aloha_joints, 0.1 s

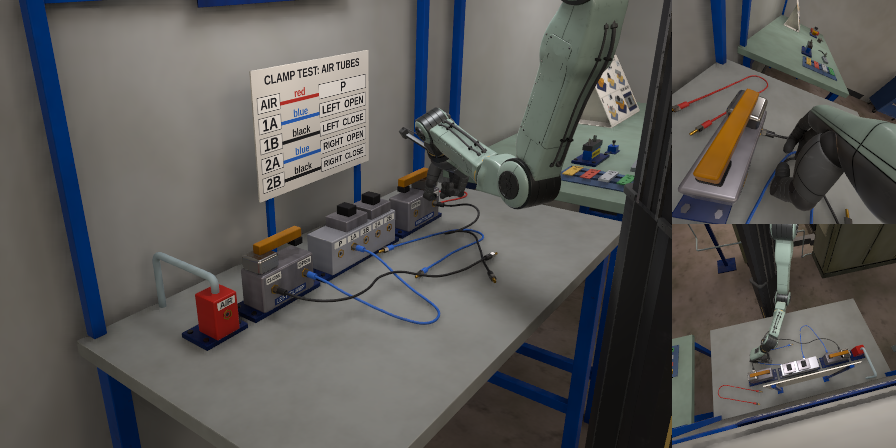R joints 60 10 94 -28 -87 79, 278 -500 99, 21 -7 -97, -73 -68 -11, 8, tips 22 37 128, 24 76 130, 8 52 88, -13 48 79. Torso joints 829. Base. Camera 407 1104 689, 9 -92 -38, -100 -8 -2
[1.042, 0.172, 1.636, -0.485, -1.514, 1.382, 0.07, 0.022, 0.037, 0.128, 0.024, 0.076, 0.130, 0.008, 0.052, 0.088, -0.013, 0.048, 0.079, 0.829, 0.000, 0.000, 0.000]

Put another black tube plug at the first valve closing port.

[1.027, 0.136, 1.675, -0.514, -1.590, 1.534, 0.08, 0.022, 0.036, 0.129, 0.024, 0.077, 0.131, 0.008, 0.052, 0.089, -0.013, 0.049, 0.080, 0.829, 0.000, 0.000, -0.001]
